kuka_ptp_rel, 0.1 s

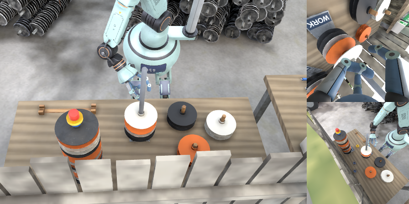R joints 44 15 134 -104 -63 26, 352 -90 211, 52 59 -61, 41 45 79, 53, tips 0 28 102, 32 19 147, -33 18 147. Torso joints 193. Base. Camera 1224 -177 1335, -59 10 -80, 7 99 7

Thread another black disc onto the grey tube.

PTP_REL {A1 -2.21, A2 -0.16, A3 1.80, A4 0.76, A5 0.72, A6 -2.16}
GRIP(53.1)
